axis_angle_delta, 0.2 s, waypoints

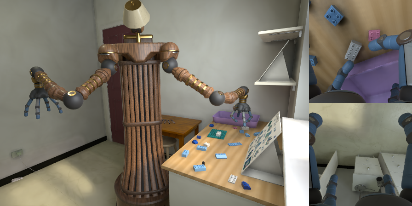R 230 -699 288, 0 0 -100, 98 17 0, 195, tips 0 -110 179, 109 0 179, 0 109 179, -109 0 179. L 77 879 67, 0 -1 -100, -36 -93 1, 53, tips 0 36 167, 146 0 157, 0 -36 167, -146 0 157. Base. Camera 1487 -11 566, -98 8 -20, 9 100 -4

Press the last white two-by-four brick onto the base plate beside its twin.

right position: 0.0 0.0 -0.1; rotation: 0.99 0.11 0.04 0.1
left position: 0.0 0.0 -1.4; rotation: 0.96 -0.16 0.24 0.8; gripper: 5.4; thumb: 0.0 0.0 0.0; index: 0.0 0.0 0.0; middle: 0.0 -0.1 0.0; ring: 0.1 0.0 0.0
base: 0.0 0.0 0.0
